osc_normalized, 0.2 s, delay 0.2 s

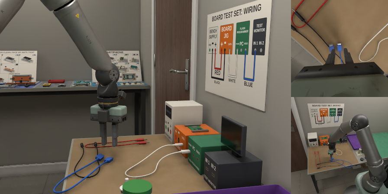R 286 -395 65, 0 -1 -100, -52 -85 1, 28. Camera -654 -332 365, 97 -19 -16, -19 -98 0

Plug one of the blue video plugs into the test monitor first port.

[-0.033, 0.013, -0.088, 0.000, 0.000, 0.000, 0.49]
